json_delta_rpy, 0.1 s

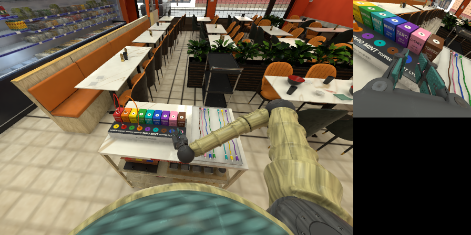R 620 -108 1029, 91 5 -41, 5 -100 0, 27. Base. Head -11 46. Camera 130 -16 1689, 68 -14 -72, -19 -98 0

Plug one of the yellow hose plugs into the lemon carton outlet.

{"arm": {"position": {"x": -5.6, "y": -25.4, "z": -3.8}, "rotation": {"roll": -0.5, "pitch": 5.5, "yaw": 0.1}}}
